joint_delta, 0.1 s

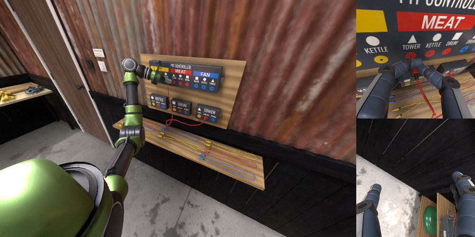R joints 6 -40 132 18 -63 27, 383 -244 738, 85 -24 -47, 23 -63 74, 126, tips 0 -75 146, 12 74 147, -12 74 147. L joints 34 68 78 84 -109 74, 733 414 1285, 83 -29 -47, -31 -95 5, 0, tips 0 9 145, 12 3 142, -12 -11 146. Torso joints 491. Base. Head 27 34. Camera 111 42 1515, 73 38 -57, 46 -89 0

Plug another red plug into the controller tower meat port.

Rt500500500i500500500m500500500 L497505487494503492500t500482491i500507496m500526486 B500500500
